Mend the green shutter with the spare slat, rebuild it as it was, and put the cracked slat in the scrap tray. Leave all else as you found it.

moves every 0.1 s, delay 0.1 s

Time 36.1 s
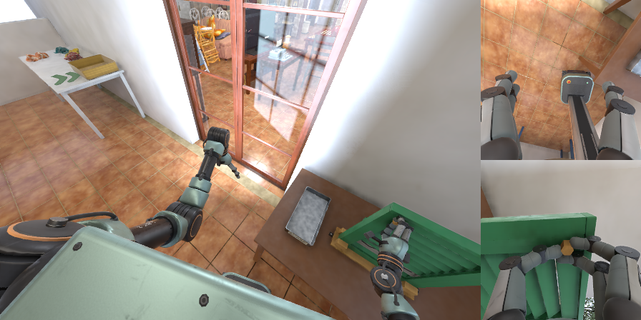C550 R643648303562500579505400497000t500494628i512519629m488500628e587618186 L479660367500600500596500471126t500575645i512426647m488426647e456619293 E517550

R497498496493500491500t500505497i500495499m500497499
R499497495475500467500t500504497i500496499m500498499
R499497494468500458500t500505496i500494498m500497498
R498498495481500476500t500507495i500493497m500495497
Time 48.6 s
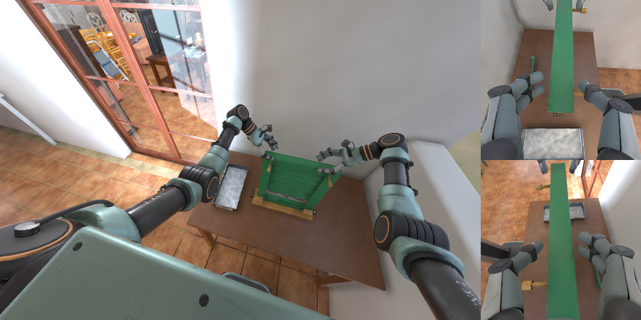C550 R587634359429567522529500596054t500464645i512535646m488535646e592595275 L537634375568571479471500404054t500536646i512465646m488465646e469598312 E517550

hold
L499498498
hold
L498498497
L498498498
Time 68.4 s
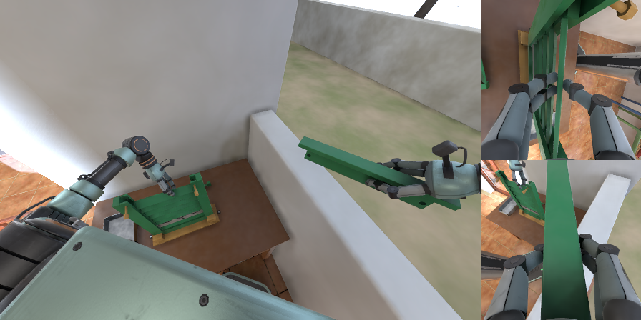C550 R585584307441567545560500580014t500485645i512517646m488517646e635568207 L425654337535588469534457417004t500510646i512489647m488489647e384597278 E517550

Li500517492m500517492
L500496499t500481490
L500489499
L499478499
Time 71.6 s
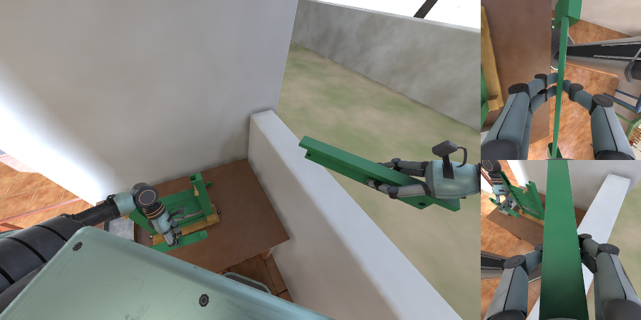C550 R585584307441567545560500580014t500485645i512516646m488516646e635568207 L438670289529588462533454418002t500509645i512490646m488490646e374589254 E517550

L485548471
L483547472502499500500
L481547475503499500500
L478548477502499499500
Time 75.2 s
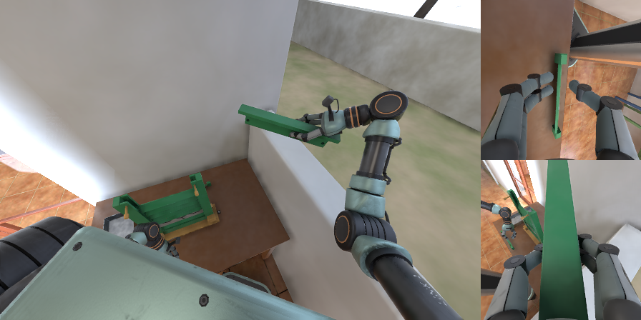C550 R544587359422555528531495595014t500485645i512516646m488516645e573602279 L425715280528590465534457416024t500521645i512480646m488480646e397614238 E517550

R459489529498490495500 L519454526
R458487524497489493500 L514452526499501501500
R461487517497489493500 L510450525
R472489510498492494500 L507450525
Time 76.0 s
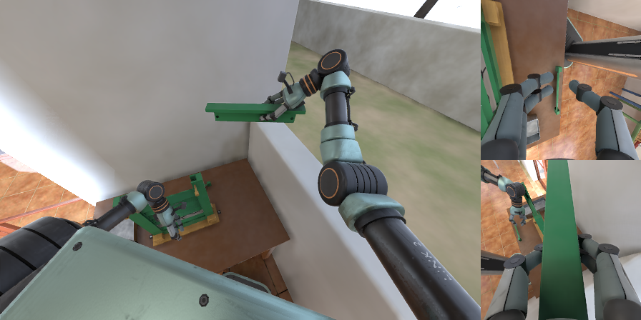C550 R520581373426567506508499600014t500485645i512516646m488516645e558573296 L435675302525589463532456416024t500521645i512480646m488480646e385604254 E517550

L497455533501500499500
L493459536501499499500
L489464540501498498500
L485471544502498497500
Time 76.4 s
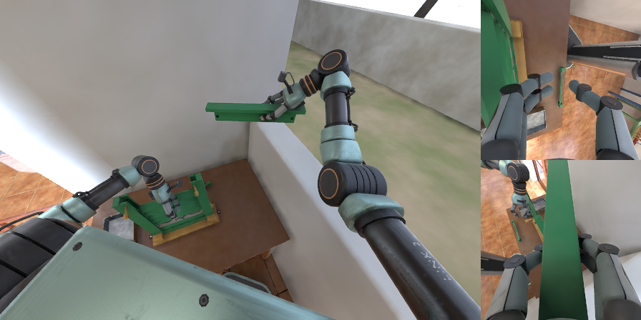C550 R520581373426566507508499600014t500485645i512516646m488516645e558573295 L432657317526589464532457416024t500521645i512480646m488480646e379596267 E517550

R501499498 L483483546502497497500
L481500545502496496500
L484516535502496496500
L492526514
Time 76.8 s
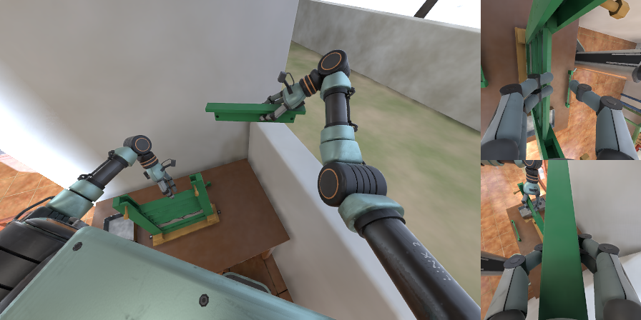C550 R520582373425566507508499600014t500485645i512516646m488516645e558573295 L425653337533589467534457417024t500521645i512480646m488480646e384597278 E517550

L500528496501499499500
L503522489
L503513490
L502505494
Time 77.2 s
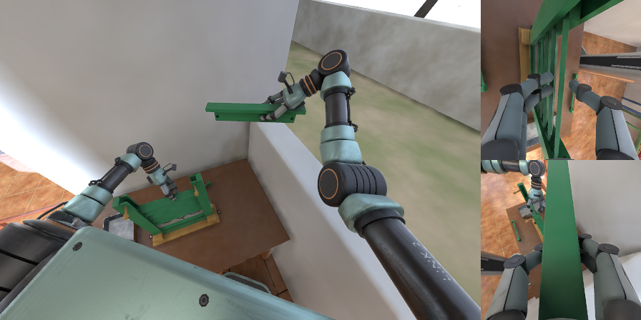C550 R520582373425566507508499600014t500485645i512516646m488516645e558573295 L425663337535588468534456417024t500521645i512480646m488480646e389603277 E517550

L502501497
hold
L501499499
hold
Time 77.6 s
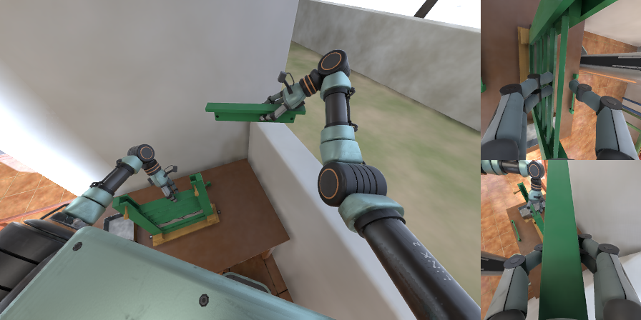C550 R520582373425566507508499600014t500485645i512516646m488516645e558573295 L425665336535588468534457417024t500521645i512480646m488480646e389604277 E517550

hold
R503497497 L501498497
hold
hold
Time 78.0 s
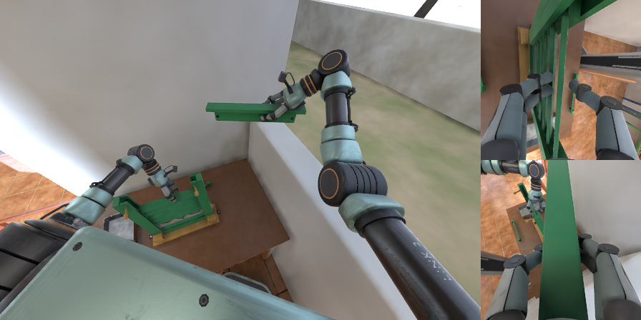C550 R521581373425566507508499600014t500485645i512516646m488516645e558573295 L425664336535588469534457417024t500521645i512480646m488480646e389604277 E517550

hold
Lt500496500i500504500m500505500
R501498498
Lt500496500i500504500
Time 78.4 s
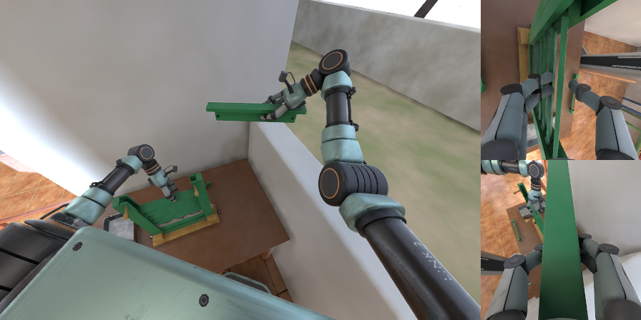C550 R521581373425566507508499600014t500485645i512516646m488516645e558573295 L425664336535588469534457417020t500519645i512482646m488482646e389604276 E517550

Lt500496500i500504500m500505500
Lt500496500i500504500m500505500
Lt500496500i500504500m500505500
Lt500496500i500504500m500505500
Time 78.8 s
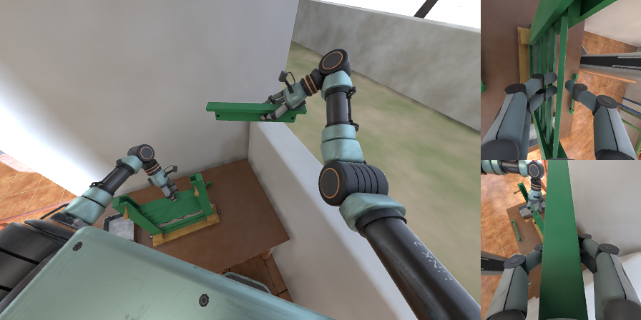C550 R521581373425566507508499600014t500485645i512516646m488516645e559573295 L425664336535588469534457417010t500515645i512487646m488488647e389604277 E517550

Lt500496500i500504500m500505500
Lt500496500i500504500m500500499
Lt500501500i500505500m500499499
Lt500494497i500504498m500506497
Lt500486493i500510495m500514495
Lt500479489i500515492m500519492
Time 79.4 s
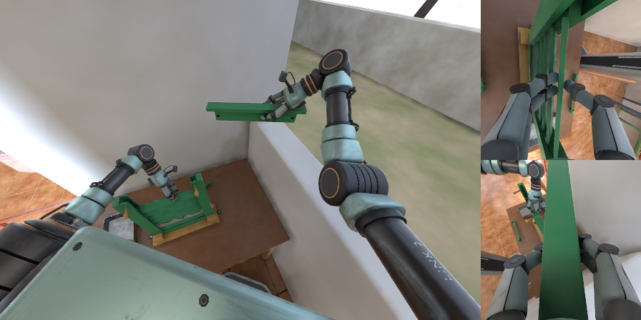C550 R521581373425566507508499600014t500485645i512516646m488516645e559573295 L425664336535588469535457417004t500512645i512490647m488490646e389604277 E517550

Lt500479489i500515492
L501496498i500515493
L501490498
L500481498
L500470498
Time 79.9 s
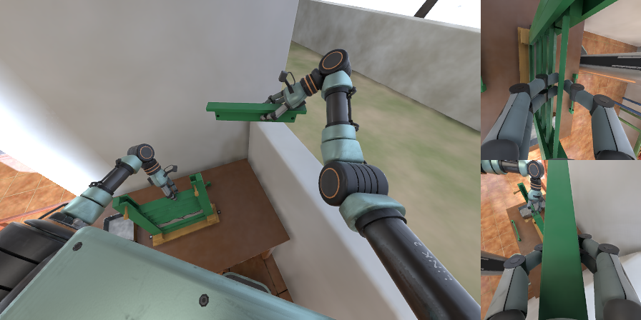C550 R521581373425566507508499600014t500485645i512516646m488516645e559573295 L425663336535588469534457417002t500510645i512491646m488491646e388603277 E517550

L500461498
L501453498
L501451498
L500452498
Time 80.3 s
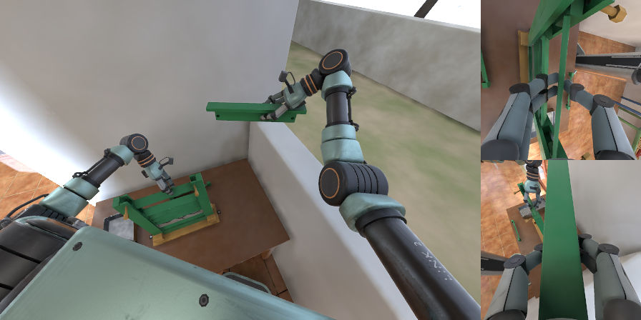C550 R521581373425566507508499600014t500485645i512516646m488516645e559573295 L425649336535588469535457417002t500510645i512491646m488491646e381593278 E517550

L500458498
L500467498
L501478498
L500489497
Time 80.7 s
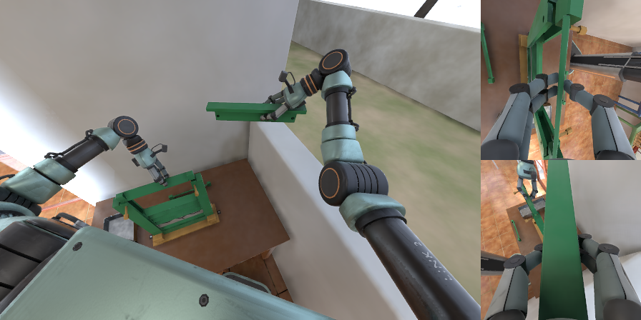C550 R521581373425566507508499600014t500485645i512516646m488516645e559573295 L425632337535588469535457417002t500510645i512491646m488491646e374578281 E517550

L500496497
hold
hold
L507496490498501501500
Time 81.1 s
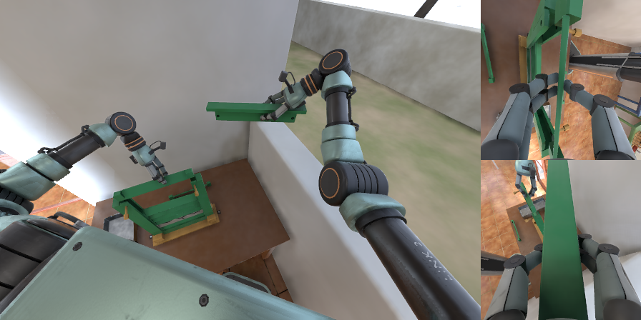C550 R521581373425566507508499600014t500485645i512516646m488516645e559573295 L425629336535588469534457417002t500510645i512491646m488491646e373575281 E517550

L515494480497502501500
L525494469496502501500
L530496460494502502500
L530506454494503502500
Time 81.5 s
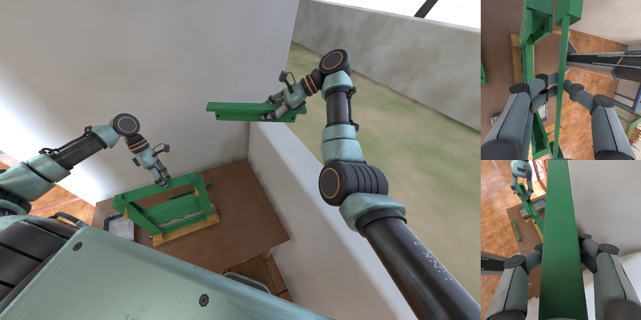C550 R521581373425566507508499600014t500485645i512516646m488516645e559573295 L431628330533587464533454418002t500510645i512491646m488491646e373574280 E517550

L525518454495503502500
L517532458496502502500
L509541465
L503547470499500501500
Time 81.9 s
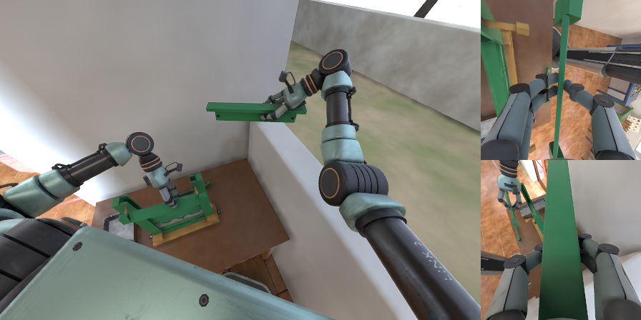C550 R521581373425566507508499600014t500485645i512516646m488516645e558573295 L441636312529586457532449420002t500510645i512491646m488491646e374582276 E517550

L499550473
L497550475
L495551476
L494552477501500501500
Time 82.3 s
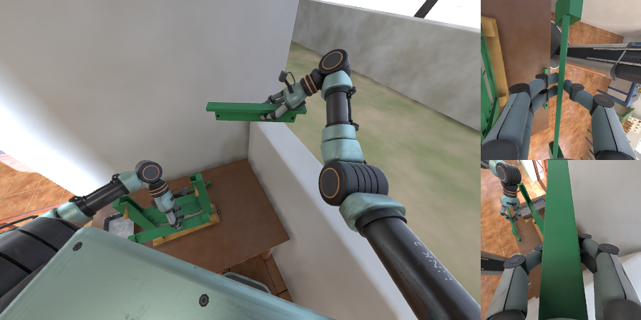C550 R521581373425566507508499600014t500485645i512516646m488516645e559573295 L441657301528585456532448421002t500510645i512491646m488491646e379596263 E517550

L493552478502500501500
L492552478
L491552479502500501500
L490551479502500501500
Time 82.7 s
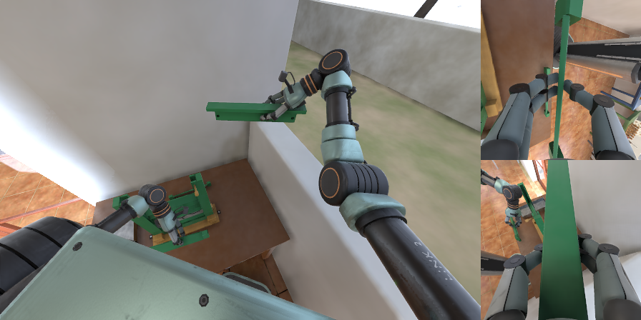C550 R521581373425566507508499600014t500485645i512516646m488516645e559573296 L438679292528586457533449420002t500510645i512491646m488491646e387606249 E517550

L488550479503500501500
L485549479
L481549479503499500500
L474546479503499500500
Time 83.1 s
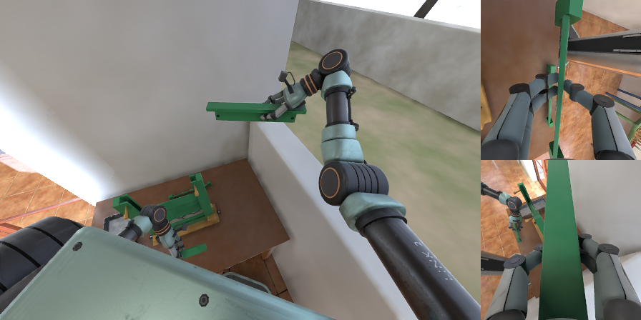C550 R521581374425566507508499600014t500485645i512516646m488516645e559573296 L433701284528587459533451419002t500510645i512491646m488491646e395613241 E517550

L468541480504499499500
L462536481504498499500
L460533482504498499500
L466533485503498499500
